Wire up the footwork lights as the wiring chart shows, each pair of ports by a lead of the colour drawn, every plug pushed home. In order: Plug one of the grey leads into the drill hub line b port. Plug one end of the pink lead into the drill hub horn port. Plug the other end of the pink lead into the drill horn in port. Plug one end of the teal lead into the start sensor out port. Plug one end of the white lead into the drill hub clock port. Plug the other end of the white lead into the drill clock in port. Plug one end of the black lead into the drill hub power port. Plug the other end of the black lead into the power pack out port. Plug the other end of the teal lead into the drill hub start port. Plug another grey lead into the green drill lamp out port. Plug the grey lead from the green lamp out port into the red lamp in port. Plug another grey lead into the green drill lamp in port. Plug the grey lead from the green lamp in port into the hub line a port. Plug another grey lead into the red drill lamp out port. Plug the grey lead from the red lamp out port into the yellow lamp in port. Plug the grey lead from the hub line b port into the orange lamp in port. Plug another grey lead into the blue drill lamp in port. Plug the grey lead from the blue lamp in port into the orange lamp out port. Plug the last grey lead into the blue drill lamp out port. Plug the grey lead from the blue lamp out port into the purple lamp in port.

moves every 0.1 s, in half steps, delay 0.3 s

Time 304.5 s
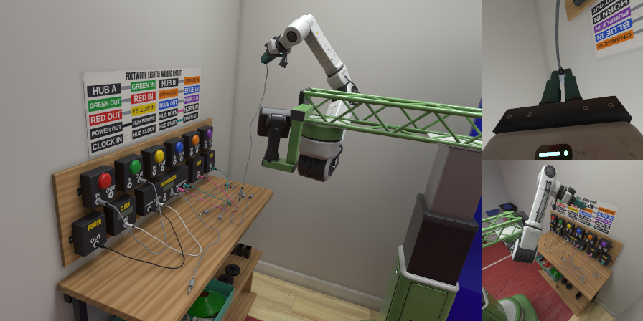C519 R528508618458550576413500451014e613535580

hold
hold
hold
hold
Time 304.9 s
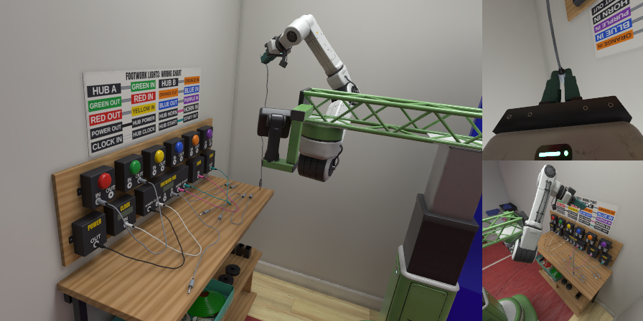C519 R528508618458550576413500451014e613535580

hold
hold
hold
hold
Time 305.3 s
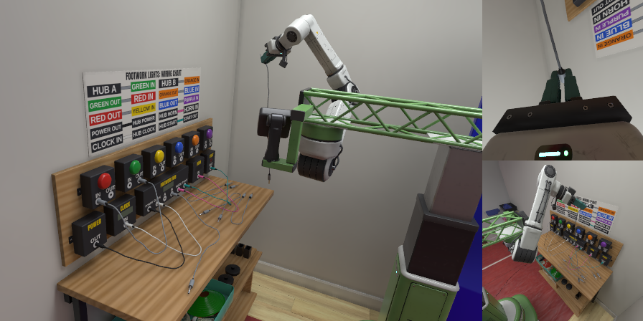C519 R528508618458550576413500451014e613535580

hold
hold
hold
hold
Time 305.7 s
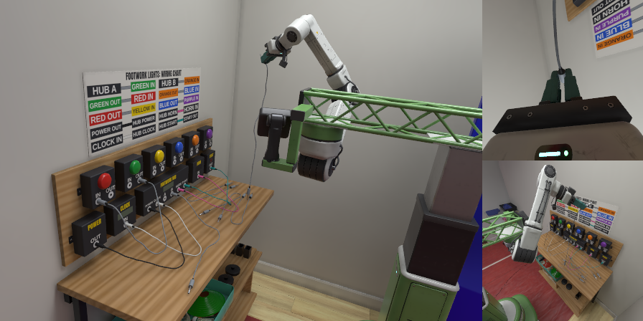C519 R528508618458550576413500451014e613535580

hold
hold
hold
hold
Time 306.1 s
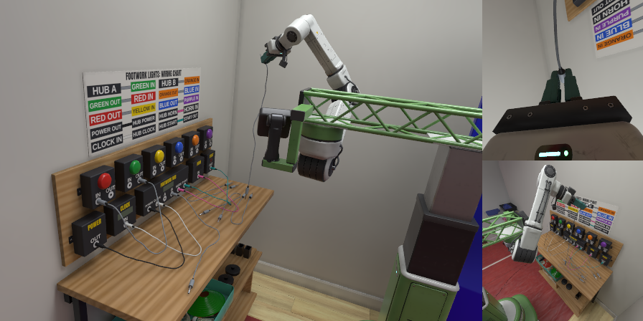C519 R528508618458550576413500451014e613535580

hold
hold
hold
hold
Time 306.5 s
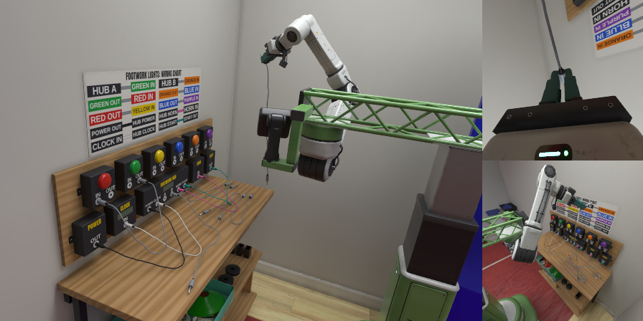C519 R528508618458550576413500451014e613535580

hold
hold
hold
hold
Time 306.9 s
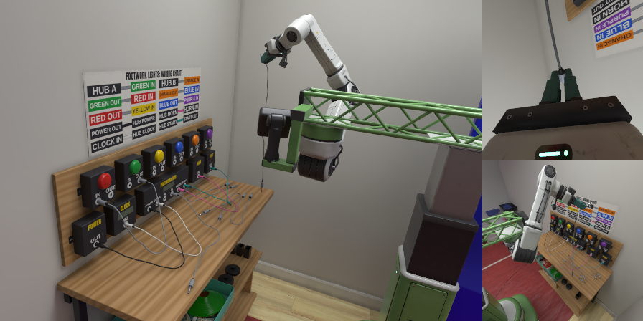C519 R528508618458550576413500451014e613535580

hold
hold
hold
hold
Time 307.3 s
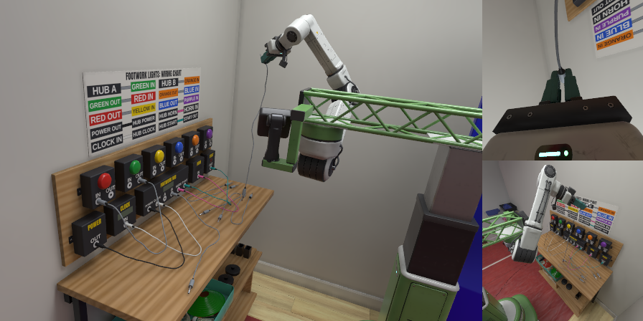C519 R528508618458550576413500451014e613535580

hold
hold
hold
hold
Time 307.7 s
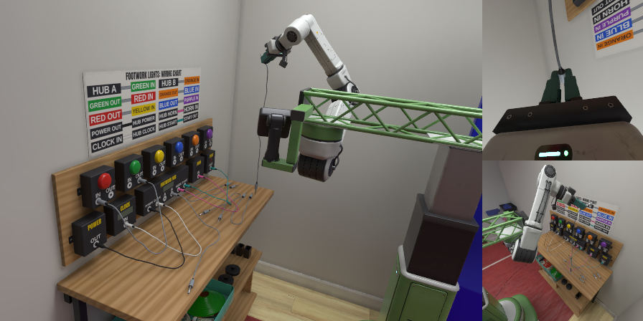C519 R528508618458550576413500451014e613535580

hold
hold
hold
hold
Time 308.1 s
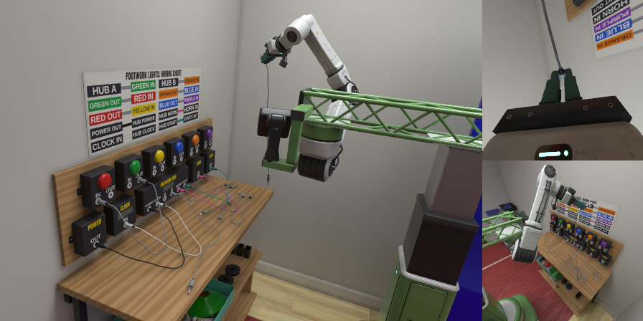C519 R528508618458550576413500451014e613535580

hold
hold
hold
hold
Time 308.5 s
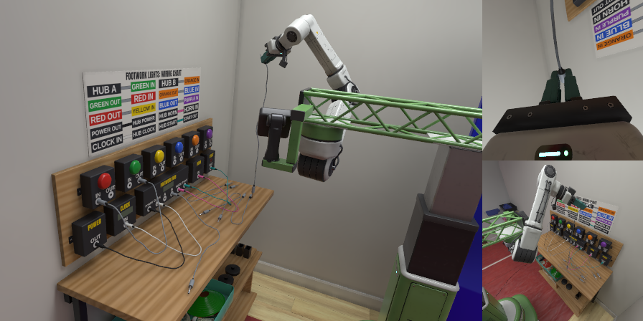C519 R528508618458550576413500451014e613535580

hold
hold
hold
hold
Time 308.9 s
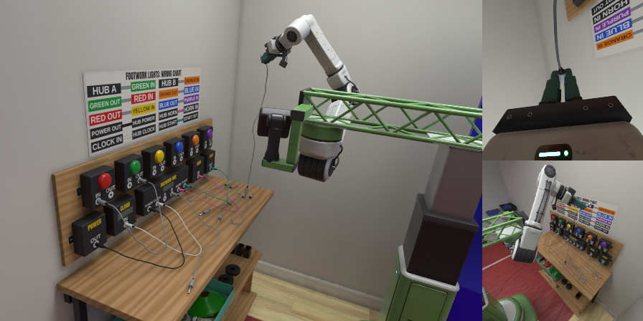C519 R528508618458550576413500451014e613535580

hold
hold
hold
hold
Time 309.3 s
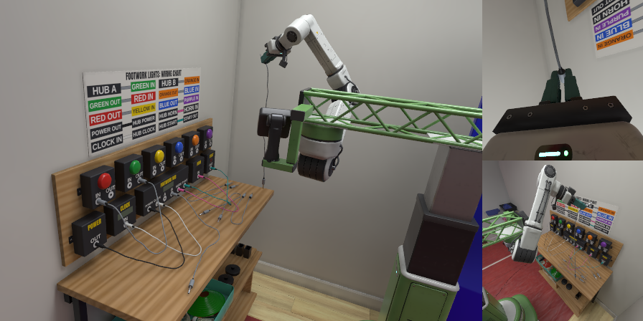C519 R528508618458550576413500451014e613535580

hold
hold
hold
hold
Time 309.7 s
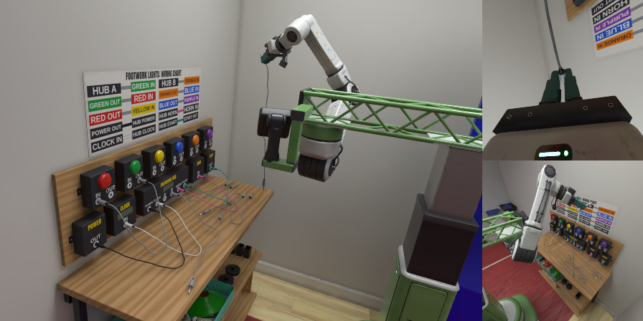C519 R528508618458550576413500451014e613535580

hold
hold
hold
hold
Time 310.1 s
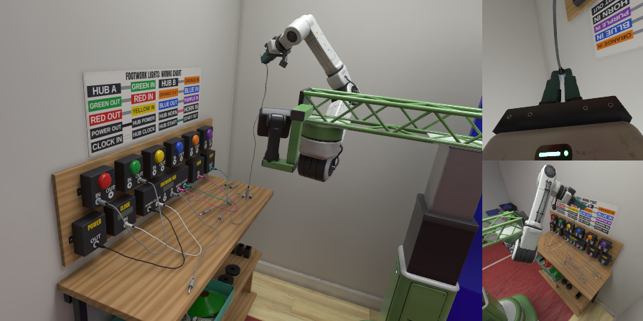C519 R528508618458550576413500451014e613535580

R492500489500496500500
R485502475500492500500
R473506456500486500500
R464508441500480500500
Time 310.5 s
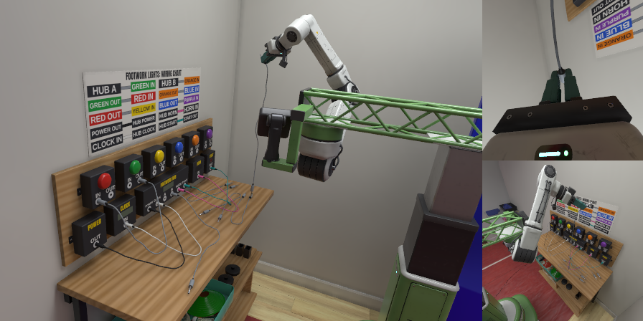C519 R528508618458550576413500451014e613535580

R456508430500476500500
R455508427500474500500
R454508425500474500500
R454510425498476499500
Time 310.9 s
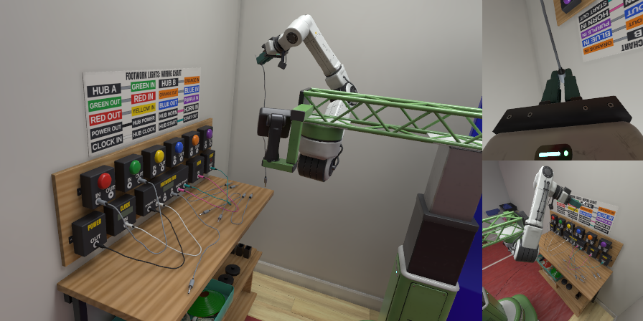C519 R521510608449550570419500442014e611535581

R454510425498474499500e466500515
R454508425500474500500e464502516
R454508425500474500500
R455508423500476500500
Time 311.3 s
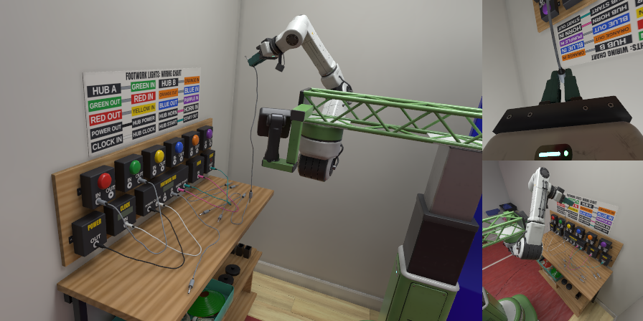C519 R512512592438550560431500428014e607535583

R455510423500474500500
R455510423500474500500
R456512425499474502500e450502516
R459518429499478502500e433512523
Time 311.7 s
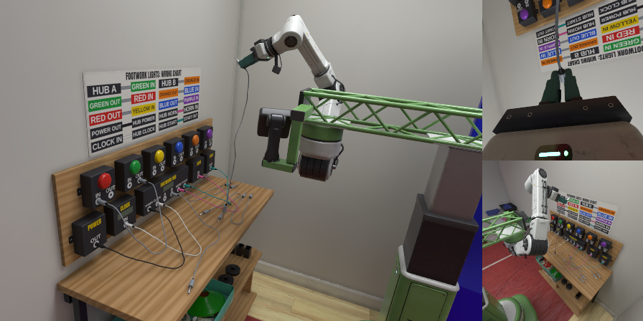C519 R502513576428550548445501417014e599535585

R466536441500482500500e443522526
R476558453498488499500
R483580465498492499500
R485596471497496496500
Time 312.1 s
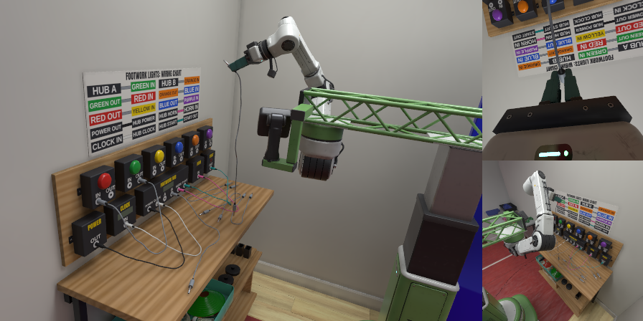C519 R493517561421550535460500408014e589535588

R480608464490498493500
R473614454481500489500
R465620443475500483500e422532520
R462622437472498480500e398544522
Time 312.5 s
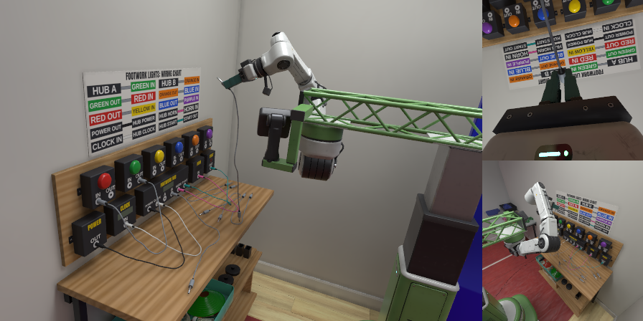C519 R489535554420551530464499407014e584541592

R457626433472496480500e401544517
R460624432471494482500
R461622430469494481500
R458620431469492481500
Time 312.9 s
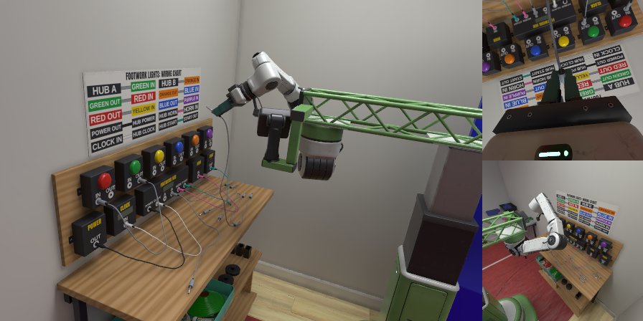C519 R483557543425563521464488408014e570547596

R454614429473492482500
R450606429477492484500
R438592426483492485500
R427580425488494488500
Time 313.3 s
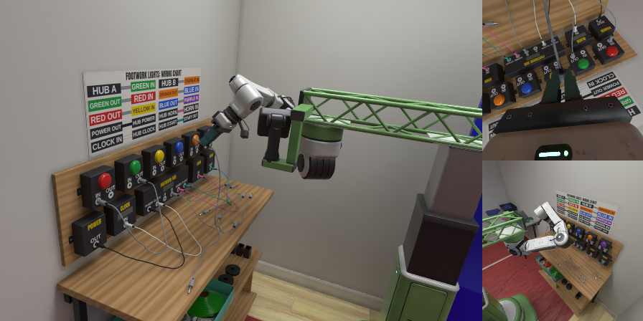C519 R473586527436577501465472410014e552556597

R420570426493496488500e395536451
R415562432495496491500e402538446
R406558455496496494500
R400552481498498495500
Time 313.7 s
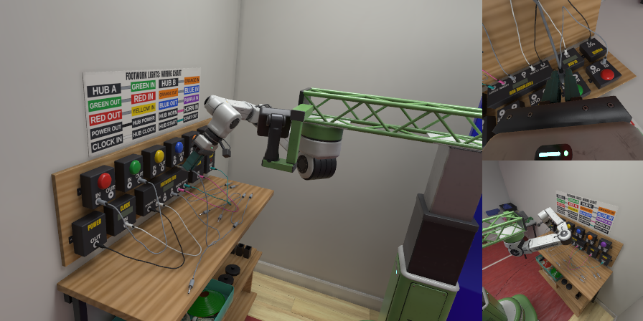C519 R462603513444582490466466412014e532567592

R400546509
R404540529
R419530534
R438522528
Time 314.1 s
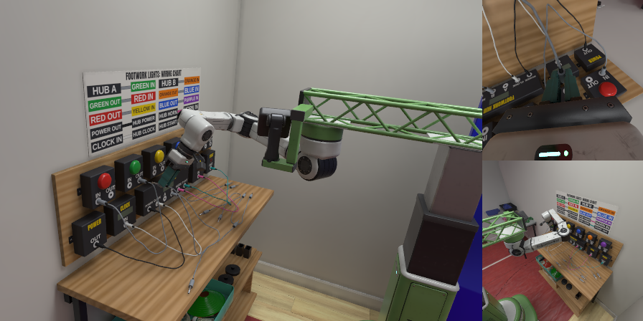C519 R443616503450585487466466412014e515575582

R459512520
R477504511
R491498505
hold
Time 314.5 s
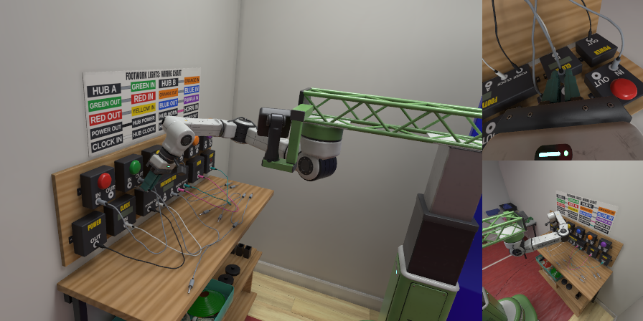C519 R426624508450586486466466412014e510581578

hold
hold
R496498503
R494498504
R491498505
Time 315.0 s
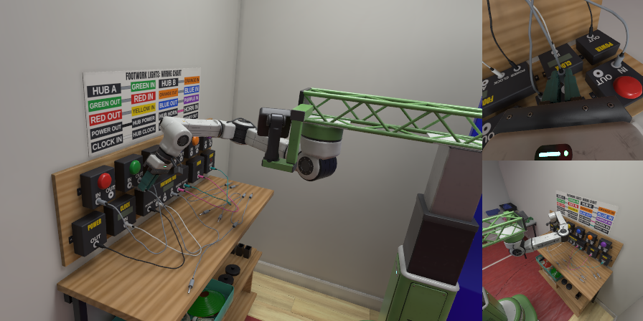C519 R423624509450585487466466412014e509581577

R490500506
R488500507
R487500505
R484498506
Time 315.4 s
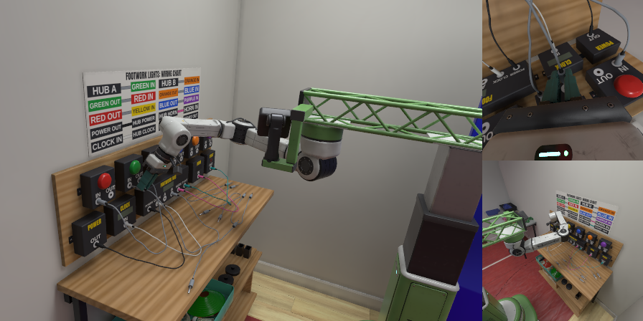C519 R422624510450585487466466412014e509581577

R483498507
R481498507
R479498507500500500500
R475500510
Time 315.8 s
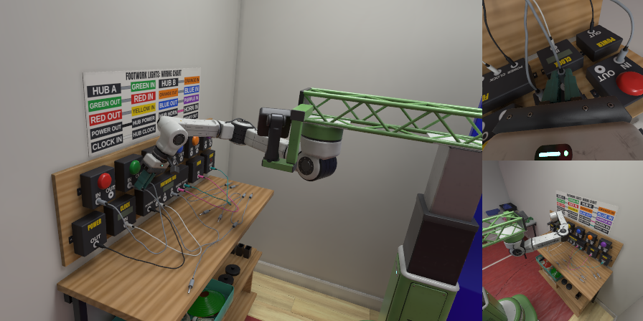C519 R419624511450585487466466412014e508582576

R475500510
R472500511
R478500509
hold
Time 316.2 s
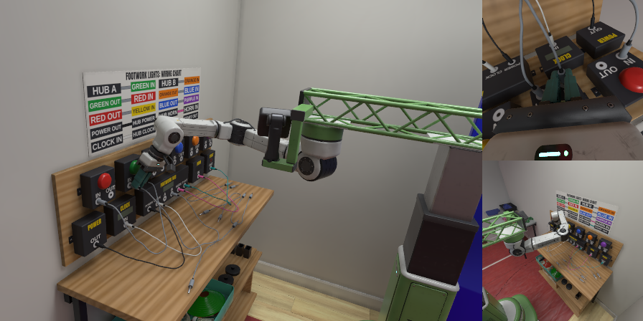C519 R416624513451586486466466412014e507582575

R487500505
hold
hold
R492500503500500504517
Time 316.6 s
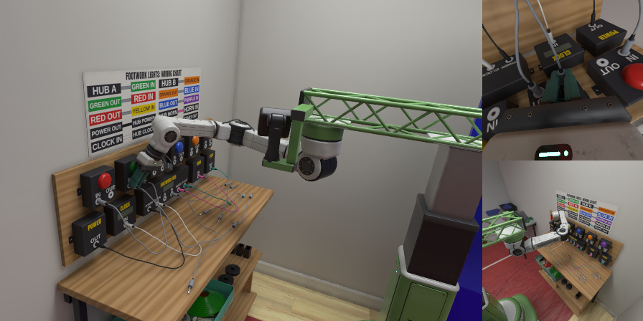C519 R414624514452586486466466412014e506583574

R497500501
hold
hold
R497500501
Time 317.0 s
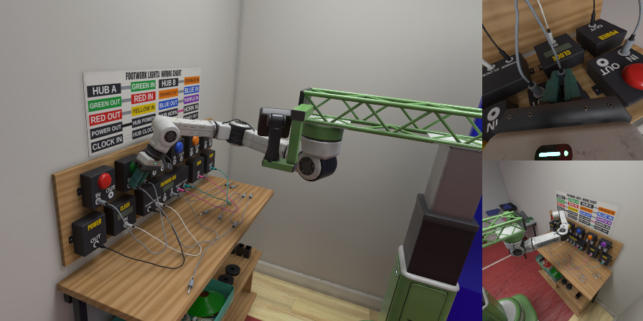C519 R414624514452586486466466412014e506583574

hold
hold
hold
hold
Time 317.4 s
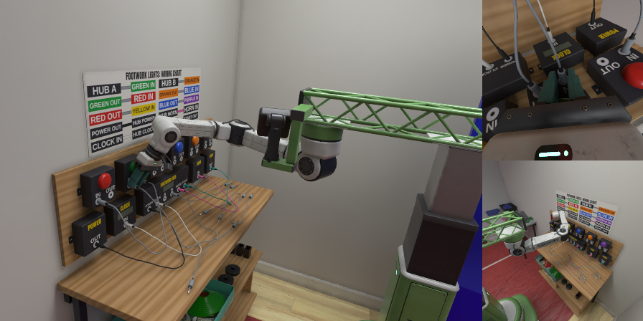C519 R413624514451586486466466412028e506583574

R507490499
R516482499
R533470496
R551462491
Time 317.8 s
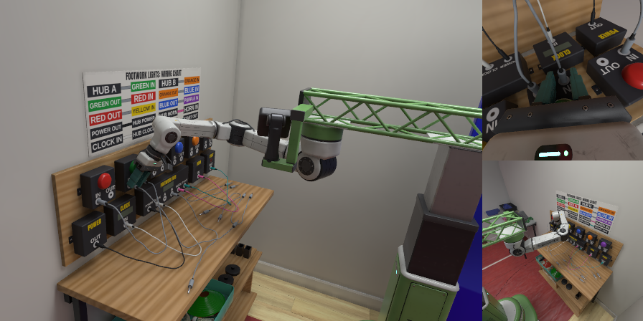C519 R414624514450586486466466412031e506583574

R573460482500502500500e526478524
R590466479500504500500
R597484487503512499500
R598506505506522496500
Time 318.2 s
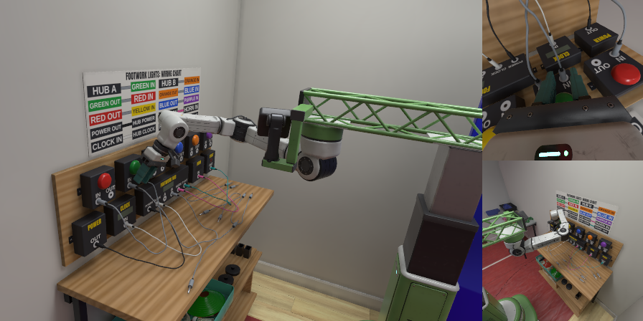C519 R420619513450585486466466412031e509579577

R594534530507536495500
R592554553508548493500
R588566567511554492500
R589570569510556489500
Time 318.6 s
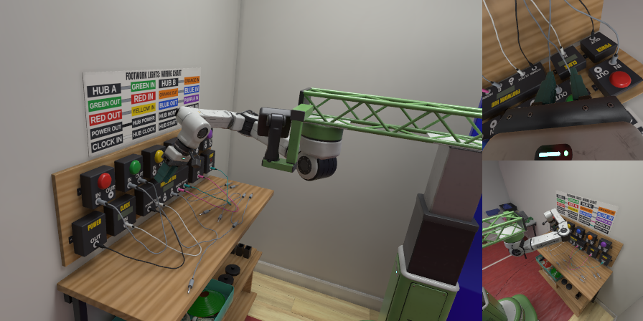C519 R441616511449586494456468416031e516573583

R590572570510556489500e519512516
R590570570508558488500
R589570568508558488500
R592572567506558487500
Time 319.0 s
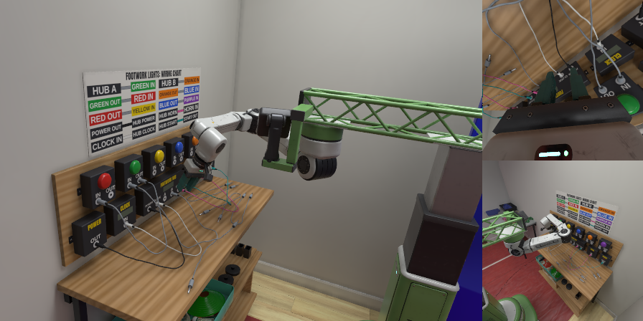C519 R460630525457588518426476437031e523571587

R594572568504556487500
R593570565502556486500
R594570563502556486500e538532523
R593570560502556487500e541508522
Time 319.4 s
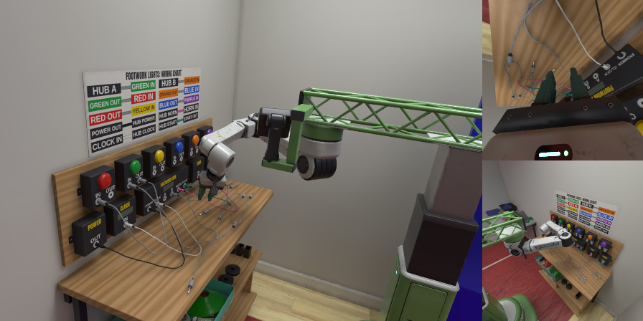C519 R479645539475590536405485472031e527576591

R589566559499554488500e546508520
R579558552499548488500
R562544537498536490500
R540528524498524495500
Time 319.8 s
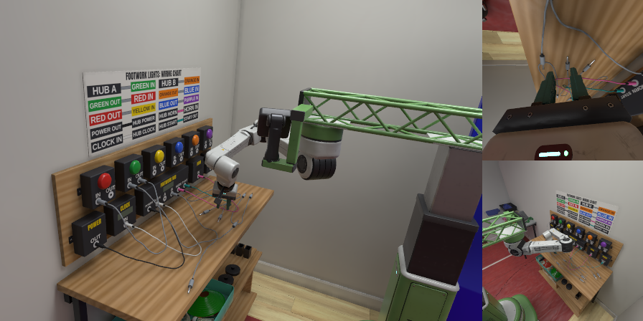C519 R498659552499591543401494511031e535582596

R519514511499512497500
hold
hold
R500512500
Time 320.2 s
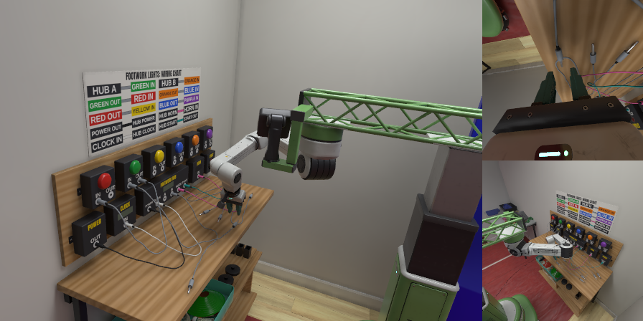C519 R509667559513591540406499533031e544586600

R502528501
R503548499
R501558498
R501556498
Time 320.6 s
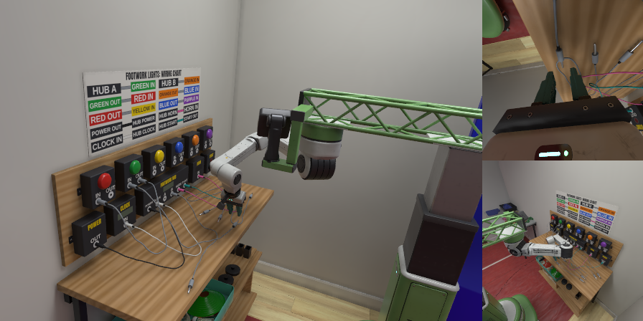C519 R510670560515591540406500535031e545587600

R501544498500500500470
R500528500
R500516500
R500506500
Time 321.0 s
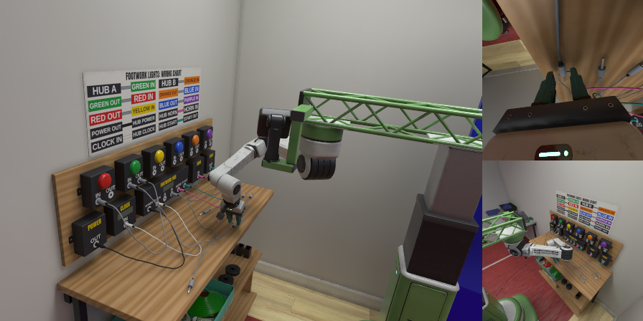C519 R510681560515591540406500535031e543594600

hold
hold
hold
hold
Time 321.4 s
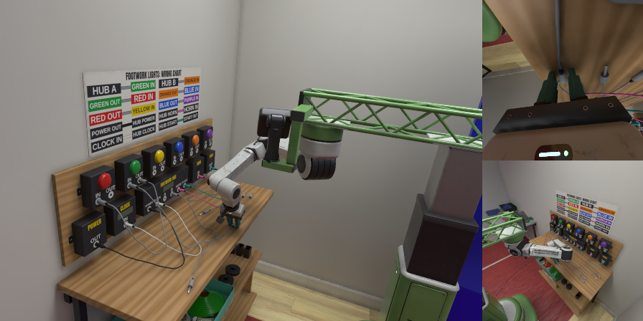C519 R510684560515591540406500535020e543596599

hold
hold
R500486500
R500468500
R496444500500496500500e505468503
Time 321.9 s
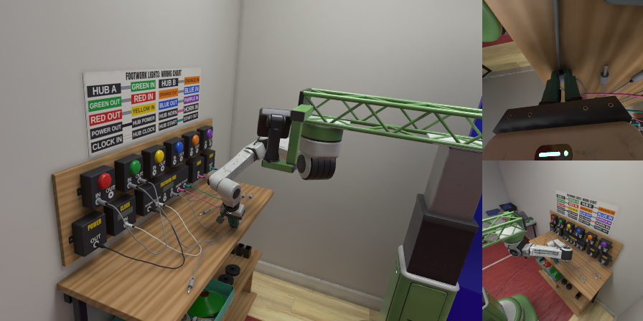C519 R510684560515591540406500535014e543596599

R485430499500486500500e503454504
R463428498500464500500
R443436495500440500500
R422446491500418500500
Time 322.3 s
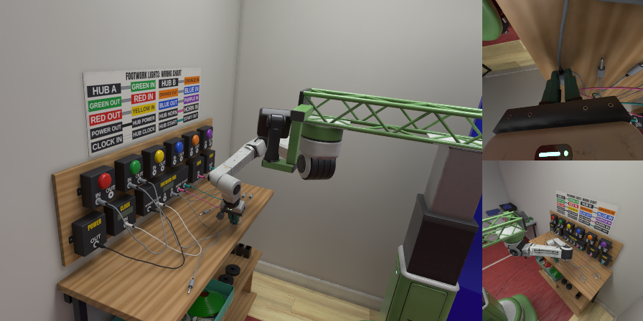C519 R510678560514591540406500534014e543593600

R409456487500402500500
R401460483500396500500
R401460483500396500500e514452498
R401462483499398502500
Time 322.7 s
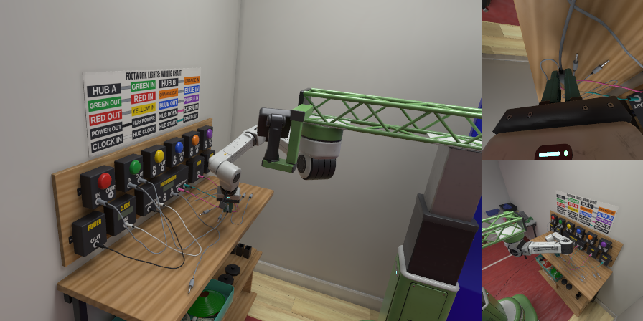C519 R501666559501591542400500503014e540579598

R403468489499406502500
R400484500499426502500
R398502513499450502500
R399522525499474502500
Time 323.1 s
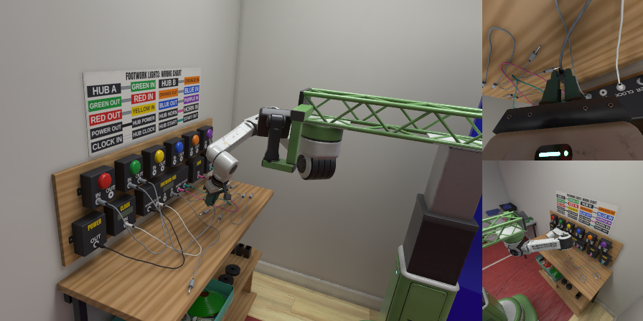C519 R478657555470591530430501429014e541568597

R407532531500490500500
R423534530
R442526523
R465516517
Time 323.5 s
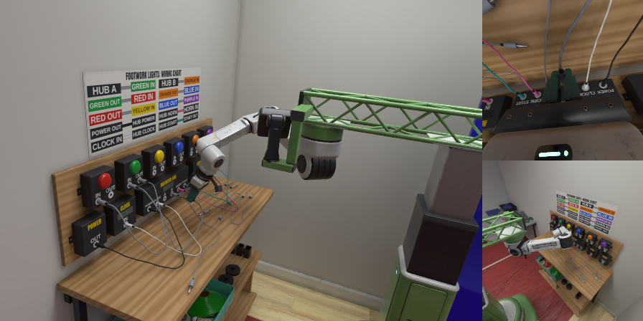C519 R457656557460590516463500407014e539569596

R482508509
R494504504
hold
hold
